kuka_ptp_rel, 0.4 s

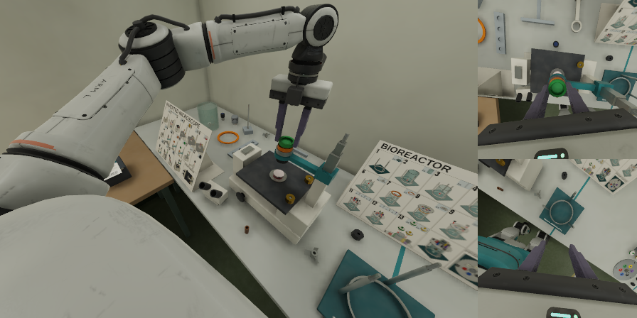R joints 125 62 -85 127 126 -107 56, 290 -241 1147, 0 1 -100, 26 -97 -1, 61. L joints 110 27 -97 74 106 -96 50, 538 164 1089, 1 0 -100, 7 -100 0, 44. Torso joints 388. Base. Head 36 42. Camera 137 49 1364, 60 44 -67, 59 -81 0

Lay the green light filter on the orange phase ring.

R: PTP_REL {A1 -0.02, A2 -0.06, A3 -0.01, A4 -0.05, A5 -0.02, A6 0.00, A7 0.00}
L: PTP_REL {A1 -0.61, A2 -0.18, A3 -0.12, A4 -0.44, A5 -0.07, A6 0.03, A7 -0.22}
L: GRIP(35.1)
